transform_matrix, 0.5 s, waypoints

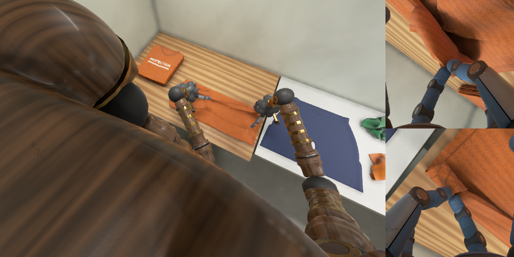R 680 -82 865, 26 5 -96, -18 98 0, 0, tips 0 -9 179, 115 0 177, 0 10 180, -115 0 177. L 505 355 908, 65 12 -75, -74 -14 -66, 0, tips 0 7 180, 115 0 177, 1 -11 179, -115 0 177. Base. Head 38 70. Camera 78 32 1657, 26 21 -94, 61 -79 0
right matrix: -0.949 -0.179 0.259 0.680 -0.172 0.984 0.051 -0.082 -0.264 0.004 -0.965 0.865; gripper: 0.000; thumb: 0.000 -0.009 0.179; index: 0.115 0.000 0.177; middle: 0.000 0.010 0.180; ring: -0.115 0.000 0.177
left matrix: 0.184 -0.735 0.652 0.505 -0.983 -0.135 0.124 0.355 -0.003 -0.664 -0.748 0.908; gripper: 0.000; thumb: 0.000 0.007 0.180; index: 0.115 0.000 0.177; middle: 0.001 -0.011 0.179; ring: -0.115 0.000 0.177
base: 0.000 0.000 0.000
head: 0.655 1.227

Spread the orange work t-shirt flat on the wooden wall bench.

right matrix: -0.955 -0.179 0.238 0.679 -0.172 0.984 0.050 -0.083 -0.243 0.006 -0.970 0.863; thumb: 0.000 0.016 0.162; index: 0.116 0.000 0.177; middle: 0.000 -0.026 0.152; ring: -0.116 0.000 0.177
left matrix: 0.183 -0.741 0.646 0.496 -0.983 -0.138 0.120 0.354 0.001 -0.657 -0.754 0.900; thumb: 0.000 -0.019 0.161; index: 0.116 0.000 0.177; middle: 0.000 0.025 0.153; ring: -0.116 0.000 0.177
